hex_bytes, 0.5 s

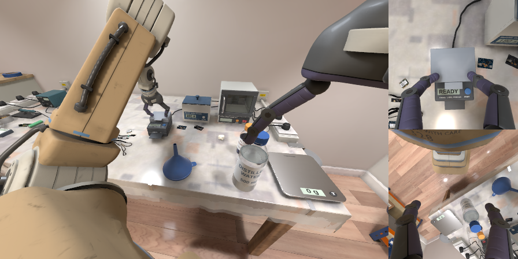R 138 125 104, 0 100 0, -69 0 72, 126, tips 0 -74 146, 0 74 147. L -183 324 588, 2 92 38, 100 0 -6, 56, tips 0 36 146, 0 -36 146. Camera 422, 0 58 81, 100 0 0

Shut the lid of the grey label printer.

8048097FC80080080000080080080080080080084280356580080080031F80091B7F98006DE7EB
